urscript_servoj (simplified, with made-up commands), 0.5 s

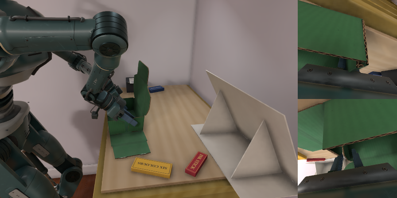R joints 94 11 -137 117 -153 76 -43, 442 -76 849, 72 -4 -69, 6 100 0, 29. L joints 39 40 -74 117 16 -79 75, 436 133 816, 55 0 -84, 0 100 0, 9. Torso joints 421. Base. Camera 321 -760 1237, 24 89 -39, 96 -27 0
right: servoj([1.6372, 0.1867, -2.3986, 2.0339, -2.6765, 1.3310, -0.7460])
right: rq_move(189)
left: servoj([0.6875, 0.6975, -1.2986, 2.0361, 0.2864, -1.3871, 1.3047])
left: rq_move(234)
set_torso([0.421])
set_base([0.000, 0.000, 0.0000])

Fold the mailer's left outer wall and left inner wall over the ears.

right: servoj([1.7667, 0.3974, -2.2528, 2.1373, -2.3177, 1.1374, -1.1015])
right: rq_move(115)
left: servoj([0.7373, 0.7383, -1.3164, 1.9815, 0.3208, -1.2560, 1.2226])
left: rq_move(236)
set_torso([0.422])
set_base([0.000, 0.000, 0.0002])
